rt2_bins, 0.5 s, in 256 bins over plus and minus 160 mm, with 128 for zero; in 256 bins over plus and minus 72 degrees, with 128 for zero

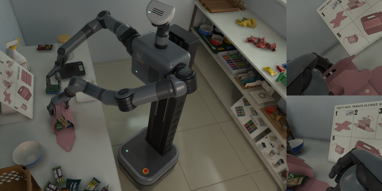R 454 -479 124, 19 64 -75, 96 -29 -1, 18, tips 17 30 124, 25 64 125, 6 64 125, -14 65 121. L 523 -301 127, 9 -3 -100, -93 35 -10, 70, tips 17 -7 125, 28 -93 126, 6 -93 125, -17 -96 121. Base. Camera 801 630 1209, -50 -47 -73, -74 67 7

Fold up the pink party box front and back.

0 117 109 101 128 128 123 208 128 128 128 128 128 128 128 128 128 128 128 128 127 128 125 124 119 128 82 128 127 128 128 129 128 128 129 128 128 128 128 128 128 128
